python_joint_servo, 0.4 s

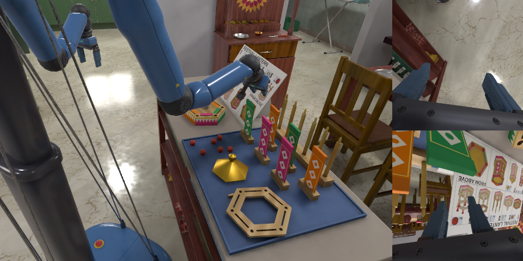R joints 20 14 87 12 -59 -17, 650 -384 1032, 69 -7 -72, 10 100 0, 37. L joints 27 17 96 0 -114 -27, 482 418 1044, 0 0 -100, 0 100 0, 94. Torso joints 845. Base. Camera -376 -631 1535, 72 38 -57, 49 -87 3
right.servo_j([0.355, 0.244, 1.525, 0.211, -1.023, -0.293])
right.gripper.move(0.037)
left.servo_j([0.467, 0.305, 1.678, 0.000, -1.984, -0.467])
left.gripper.move(0.094)
torso.move(0.845)
base.move(0.000, 0.000, 0.000)

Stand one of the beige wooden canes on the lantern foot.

right.servo_j([0.504, 0.421, 1.310, 0.305, -1.079, -0.469])
left.servo_j([0.467, 0.306, 1.677, 0.000, -1.983, -0.467])
